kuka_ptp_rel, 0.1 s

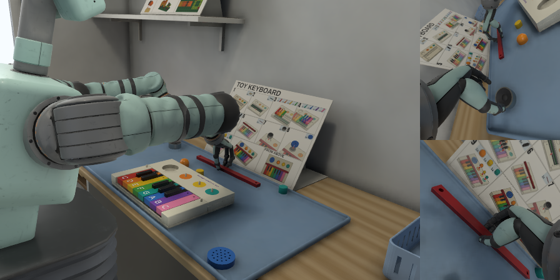R joints 102 18 -94 62 78 -68 98, 650 52 20, 0 0 -100, 100 2 0, 15, tips 13 24 105, 18 51 106, 3 52 105. L joints 65 58 -35 64 122 -85 -26, 640 318 66, 0 0 -100, -50 86 0, 36, tips 12 -6 104, 13 -72 105, 5 -36 62. Torso joints 164. Base. Camera -96 -758 474, 61 72 -32, 77 -64 4

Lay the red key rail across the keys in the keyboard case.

R: PTP_REL {A1 0.07, A2 0.08, A3 0.02, A4 0.17, A5 0.05, A6 -0.10, A7 0.09}
R: GRIP(0.5)
R: SET_thumb({thumb_x 0.5, thumb_y 2.7, thumb_z -1.5})
R: SET_index({index_x -0.1, index_y -2.1, index_z -0.7})
R: SET_middle({middle_x 0.0, middle_y -1.0, middle_z -0.7})
L: PTP_REL {A1 -0.01, A2 0.02, A3 0.00, A4 0.05, A5 0.00, A6 0.01, A7 0.02}
L: GRIP(36.0)
